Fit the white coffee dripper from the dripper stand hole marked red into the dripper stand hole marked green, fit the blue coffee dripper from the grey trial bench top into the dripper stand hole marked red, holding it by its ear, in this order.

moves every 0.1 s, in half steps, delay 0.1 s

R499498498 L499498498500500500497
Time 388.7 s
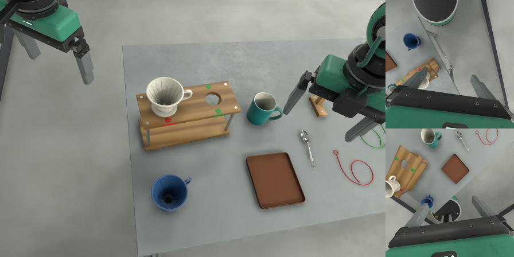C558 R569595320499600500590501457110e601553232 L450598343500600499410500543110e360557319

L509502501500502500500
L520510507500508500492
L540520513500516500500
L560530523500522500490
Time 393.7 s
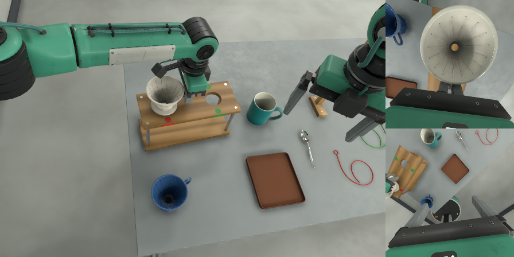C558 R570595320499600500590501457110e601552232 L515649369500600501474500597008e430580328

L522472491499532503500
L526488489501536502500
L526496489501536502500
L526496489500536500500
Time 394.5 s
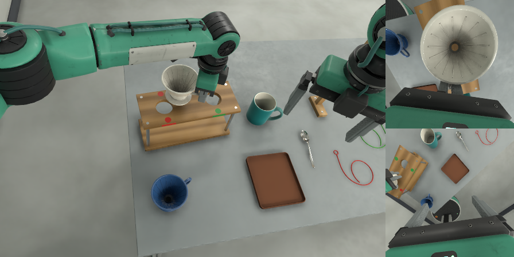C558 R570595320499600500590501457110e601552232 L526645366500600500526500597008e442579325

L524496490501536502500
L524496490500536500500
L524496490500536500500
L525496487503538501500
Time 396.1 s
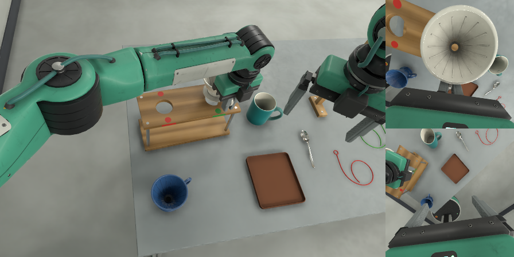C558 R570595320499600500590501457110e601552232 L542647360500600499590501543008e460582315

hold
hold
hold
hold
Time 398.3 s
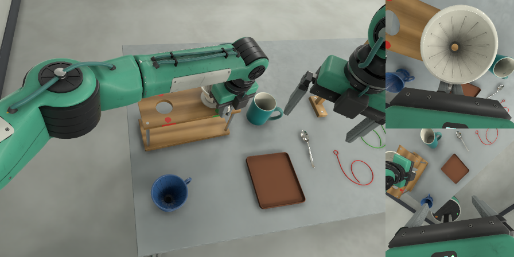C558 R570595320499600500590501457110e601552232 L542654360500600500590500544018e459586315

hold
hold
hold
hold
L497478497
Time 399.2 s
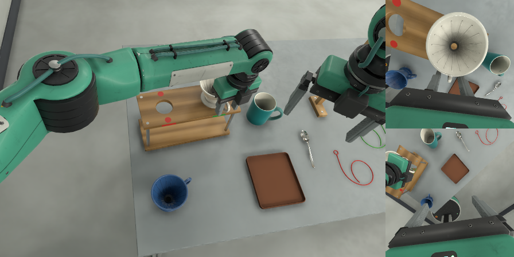C558 R570595320499600500590501457110e601552232 L541644359500600500591500542042e456579318

L455480424498554501500e423480539
L450524413498566501500
L452552418498568501500
L456572421498570501500
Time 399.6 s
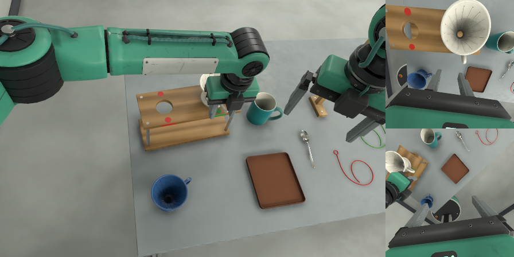C558 R570595320499600500590501457110e601552232 L535640347500600501599500511042e443576324

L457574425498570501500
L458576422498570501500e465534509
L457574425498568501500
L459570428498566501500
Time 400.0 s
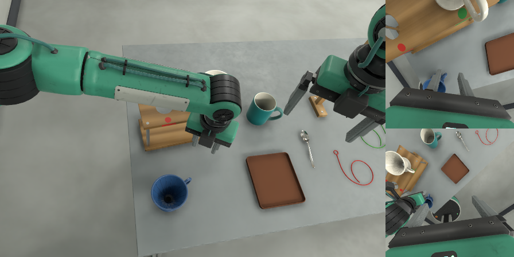C558 R570595320499600500590501457110e601553232 L525658329500600501589500455042e431585328

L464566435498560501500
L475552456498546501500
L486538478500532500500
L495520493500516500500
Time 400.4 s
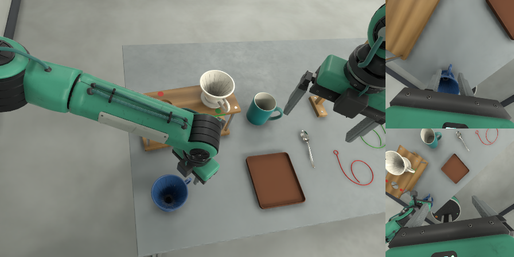C558 R570595320499600500590501457110e601552232 L519670318500600500565500424042e428591328

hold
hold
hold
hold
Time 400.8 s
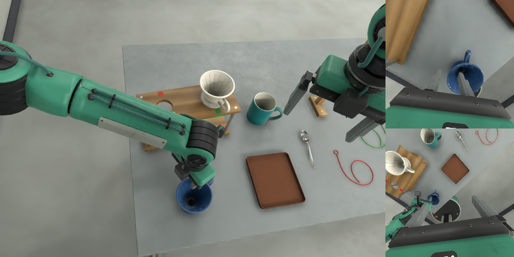C558 R570595320499600500590501457110e601553232 L518672318500600500562500421042e428591328

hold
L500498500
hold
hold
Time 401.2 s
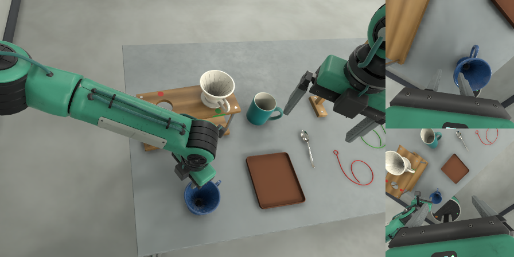C558 R570595320499600500590501457110e601552232 L519672318500600500562500422042e428591328

hold
L510490498
L523478499
L542466497500498500500
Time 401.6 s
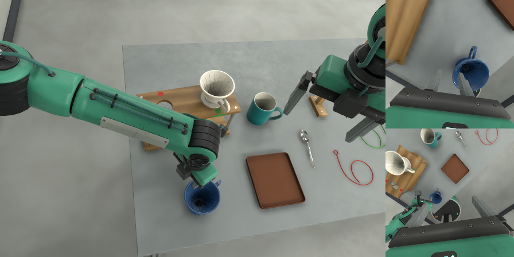C558 R570595320499600500590501457110e601553232 L520671318500600500562500422042e429591328

L560466498500496500500e558486484
L575490497502494499500e576498474
L577520498
L558550497500496500500
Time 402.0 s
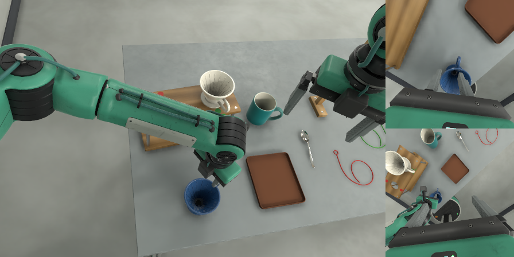C558 R570595320499600500590501457110e601553232 L536669317500600500565500424042e445591323

L536568498
L513576499
L502570499
L497554499
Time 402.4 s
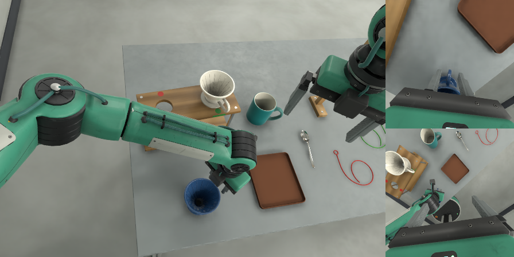C558 R570595320499600500590501457110e601552232 L541683317499600499565500424042e451600317

L497536499e509518490
L497518499
hold
hold
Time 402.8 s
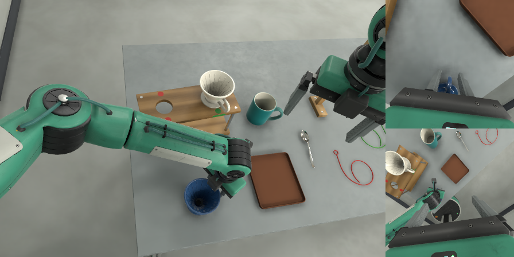C558 R570595320499600500590501457110e601553232 L541689317500600500566500424042e452602316

L496498500502500499460
L496498500502500499460
L497498499500500500466
hold
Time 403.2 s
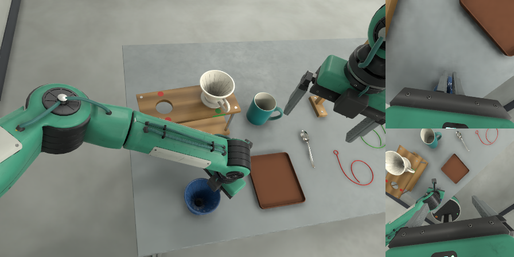C558 R570595320499600500590501457110e601553232 L541689317500600500565500424008e452602316

hold
hold
L497480499
L496458502
L489432515
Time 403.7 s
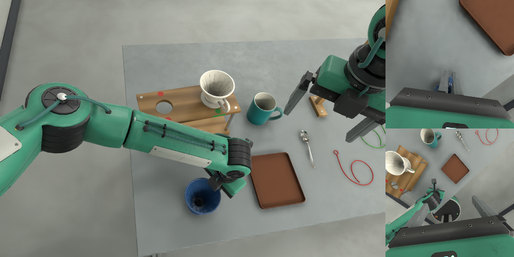C558 R570595320499600500590501457110e601553232 L541685317500600501565500424008e451600317

L481416528
L475408543e475452524
L472406551e471446523
L471408554e467450520
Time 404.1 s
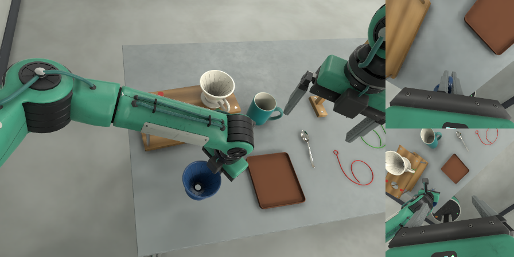C558 R570595320499600500590501457110e601552232 L537670324500600500565500424008e446593321

L469408555e468452518
L470412552
L472418547
L480438535
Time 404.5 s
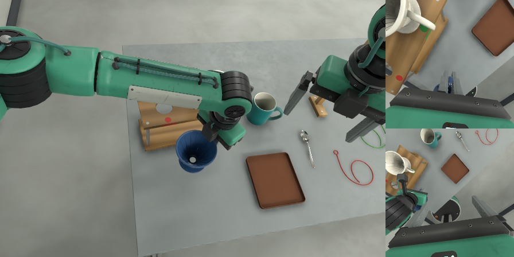C558 R570595320499600500590501457110e601553232 L531649337500600500565500424008e438580326

L486458523
L493480509
hold
L497496499
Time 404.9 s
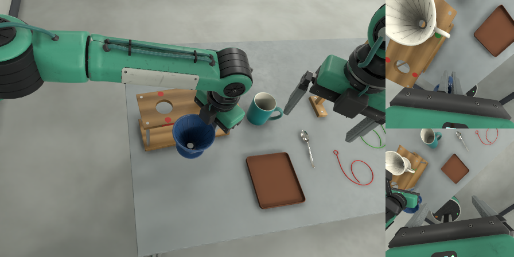C558 R570595320499600500590501457110e601553232 L529644340500600500565500424008e436578327

hold
L496496500
L488498514
L478498531
L468498557
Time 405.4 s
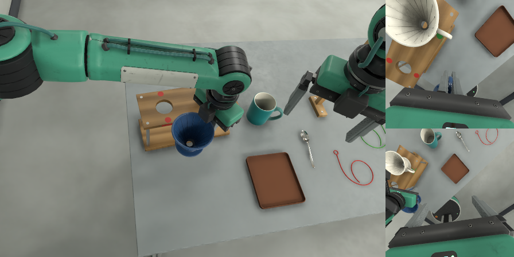C558 R570595320499600500590501457110e601553232 L528644344500600500565500424008e435578327

L459496576e484502504
L451496588e484498504
L447496594e491502504
L450496591e494506501
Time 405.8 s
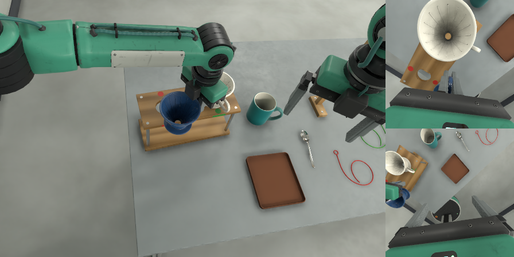C558 R570595320499600500590501457110e601552232 L518644362500600500565500424008e430578329

L456500580e506508499
L468506557
L481508532
L491508510
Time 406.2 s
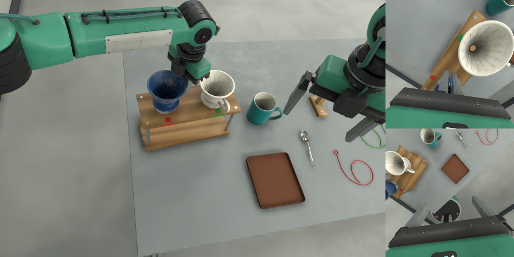C558 R570595320499600500590501457110e601552232 L512646375500600500565500424008e430579329

L496500502
hold
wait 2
L498508496
L498520496
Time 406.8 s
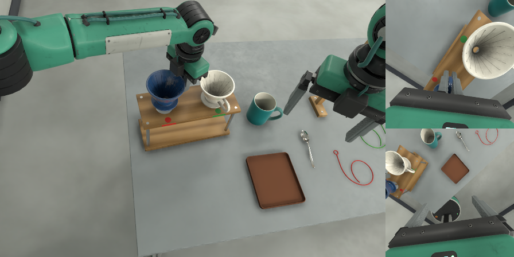C558 R570595320499600500590501457110e601552232 L512647375500600500565500424008e430580329

L498526496
L497522497
L497518497
L497514497
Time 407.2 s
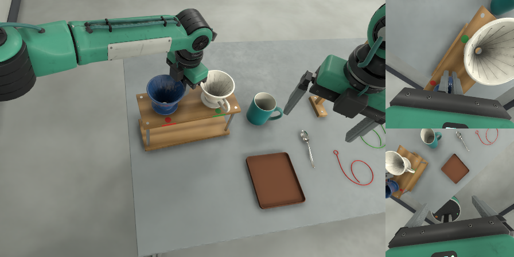C558 R570595320499600500590501457110e601552232 L512652375500600500565500424008e430583328

L498508496
hold
hold
L499500498500500500534
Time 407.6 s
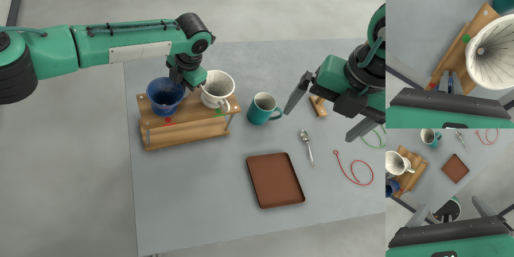C558 R570595320499600500590501457110e601552232 L512654375500600500565500424008e431584328

hold
hold
hold
L497488497
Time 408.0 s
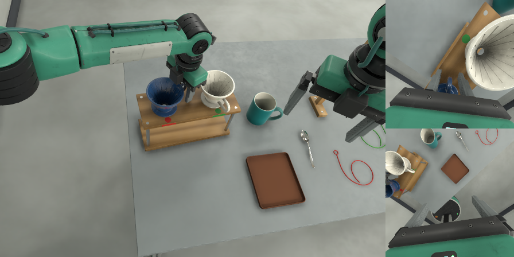C558 R570595320499600500590501457110e601552232 L512654375500600500565500424042e431584328

L497470497
L497442497
L497414497e503454503
L497396499
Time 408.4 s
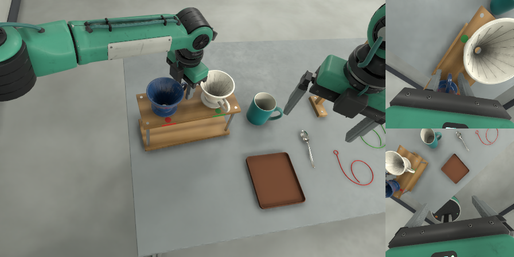C558 R570595320499600500590501457110e601552232 L512649375500600500565500424042e430582328

L499392498
L498406496
L497434497
L497462499
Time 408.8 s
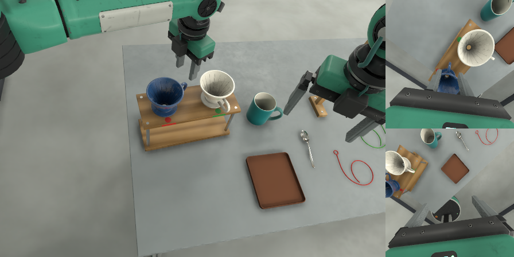C558 R570595320499600500590501457110e601552232 L512628375500600500565500424042e429571329

L497482499
hold
hold
hold
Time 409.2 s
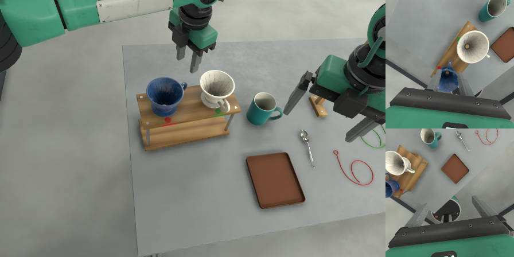C558 R570595320499600500590501457110e601552232 L512623375500600500565500424042e429568329

hold
hold
L498500496
hold
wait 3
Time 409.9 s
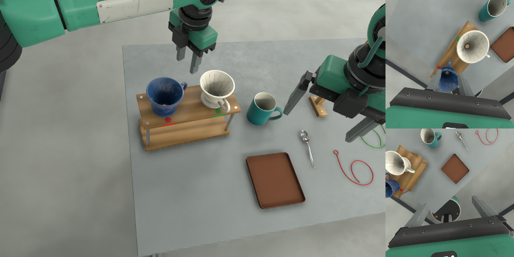C558 R570595320499600500590501457110e601552232 L512623375500600500565500424042e429569329

hold
hold
hold
hold
